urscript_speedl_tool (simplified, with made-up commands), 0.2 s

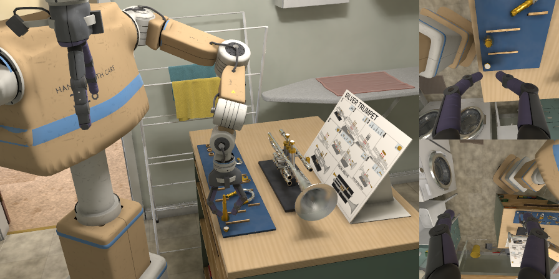R -201 215 594, 0 100 0, -17 0 99, 126, tips 0 -74 146, 0 74 147. L 9 705 955, 0 100 0, 99 0 12, 24, tips 0 21 146, 0 -20 146. Base. Camera 784, -3 44 90, 100 6 0

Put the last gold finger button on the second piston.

right: speedl(in_tool([-0.001, 0.001, 0.000, 0.00, 0.00, 0.00]), a=5)
right: rq_move(0)
right: set_thumb([0.000, 0.000, 0.000])
right: set_index([0.000, 0.000, 0.000])
left: speedl(in_tool([-0.010, -0.013, 0.032, 0.01, 0.00, -0.09]), a=5)
left: rq_move(207)
left: set_thumb([0.000, 0.000, 0.000])
left: set_index([0.000, 0.000, 0.000])
set_base([0.000, 0.000, 0.00])
